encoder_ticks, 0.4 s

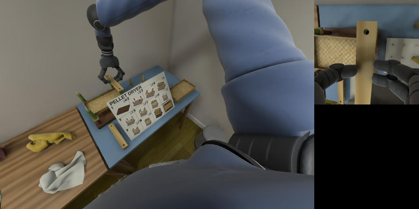R joints 116 15 -119 97 -56 26 -117, 759 72 1001, -6 16 -99, 37 -91 -17, 28, tips 0 -29 160, 15 21 160, -15 21 160. Torso joints 675. Base. Camera 128 -28 1482, 57 -20 -80, -33 -94 0
3362,2215,699,3157,1411,2344,714,28,0,-29,160,15,21,160,-15,21,160,675,0,0,2048

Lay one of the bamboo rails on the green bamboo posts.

3355,2214,697,3158,1414,2336,714,13,0,-14,151,15,12,157,-15,12,156,675,0,0,2048
